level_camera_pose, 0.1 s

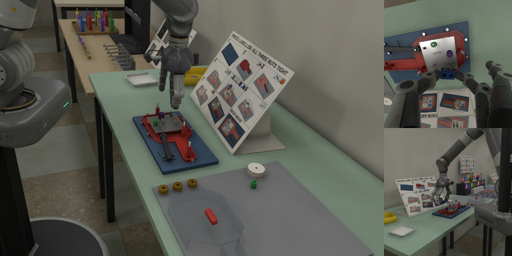R -13 481 992, 0 100 0, -19 0 98, 29, tips 0 -28 175, 30 95 176, 0 25 178, -30 95 177. Base. Camera 1450, 5 51 86, 100 -9 0
R497620498500600500481500598029t500500500i500500500m500500500r500500500 B500500500

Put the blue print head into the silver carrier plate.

R496623500500600500463500593014t500509497m500486495
